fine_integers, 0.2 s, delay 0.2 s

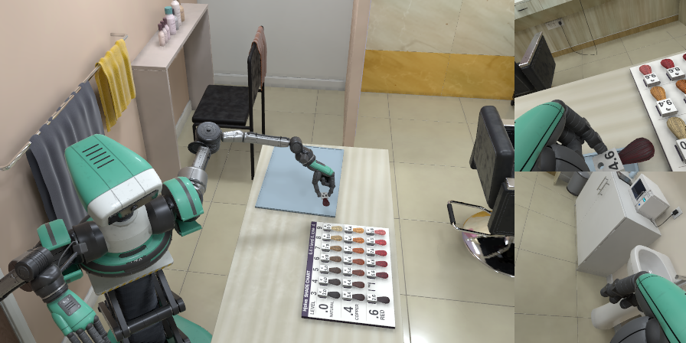R 501 -206 1172, 1 1 -100, 92 38 1, 96, tips 15 -12 123, 21 106 124, 4 106 125, -13 107 122, -28 104 102. L 140 751 928, 31 -15 -94, -46 -89 -1, 11, tips 16 -28 124, 16 -64 126, 7 -45 63, -10 -43 56, -22 -41 51. Base. Camera 1319 -212 2191, -69 39 -61, 51 86 -2
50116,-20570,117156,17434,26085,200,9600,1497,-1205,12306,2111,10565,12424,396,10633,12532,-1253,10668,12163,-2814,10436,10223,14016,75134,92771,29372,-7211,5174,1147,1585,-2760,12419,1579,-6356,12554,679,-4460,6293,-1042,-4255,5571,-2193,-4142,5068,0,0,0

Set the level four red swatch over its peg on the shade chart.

50166,-20589,117116,17436,26092,202,9600,1492,-1200,12307,2112,10562,12425,393,10631,12533,-1256,10666,12164,-2815,10434,10224,20669,72190,93135,30512,-5128,5151,0,1718,-3966,12113,1743,-5115,12201,678,-4466,6291,-1064,-4280,5538,-2152,-4140,5066,-1,-7,1
